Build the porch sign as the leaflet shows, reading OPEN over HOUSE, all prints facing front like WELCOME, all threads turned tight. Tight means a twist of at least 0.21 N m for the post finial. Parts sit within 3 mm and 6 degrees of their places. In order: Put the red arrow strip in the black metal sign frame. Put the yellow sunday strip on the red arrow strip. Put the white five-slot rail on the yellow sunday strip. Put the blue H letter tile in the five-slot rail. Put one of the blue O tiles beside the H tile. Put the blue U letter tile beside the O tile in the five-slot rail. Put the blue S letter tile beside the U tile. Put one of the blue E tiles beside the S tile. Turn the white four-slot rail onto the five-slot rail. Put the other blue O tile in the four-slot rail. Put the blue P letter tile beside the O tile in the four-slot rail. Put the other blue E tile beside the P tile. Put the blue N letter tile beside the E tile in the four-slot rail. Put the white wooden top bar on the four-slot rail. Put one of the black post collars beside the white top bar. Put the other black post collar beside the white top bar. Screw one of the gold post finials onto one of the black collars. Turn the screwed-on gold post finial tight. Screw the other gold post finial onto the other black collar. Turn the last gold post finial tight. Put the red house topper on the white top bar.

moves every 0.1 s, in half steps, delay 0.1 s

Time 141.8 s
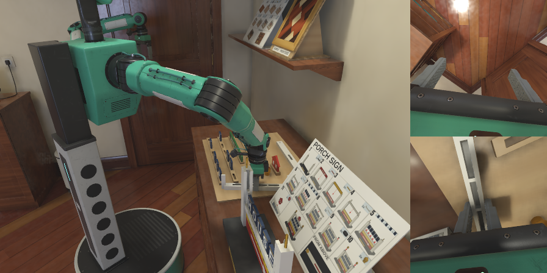C527 R539675476500600500511500599022e500559417 L401573672500600499433500574110e309533672

hold
R499480501
R497456500
R494428500500504500500
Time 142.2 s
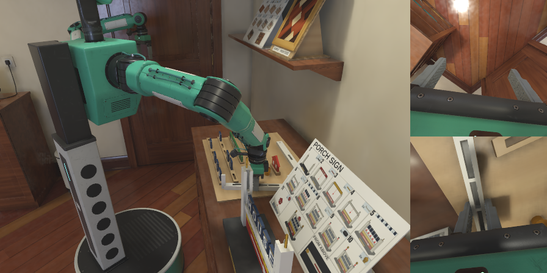C527 R539674476501600500511500599022e499559416 L401573672500600499433500574110e309533672

R490408502500512500500
R480396503499518501500
R473392505499524501500
R465392500500530500500
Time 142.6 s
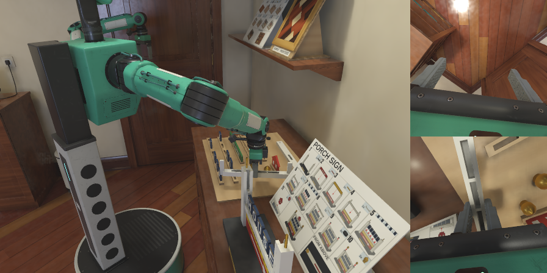C527 R537656476501600500518500598022e490558408 L401573672500600499433500574110e309533672

R462394491500534500500
R468398470500536500500e432508461
R478404451499538501500e433516466
R486412437500538503500
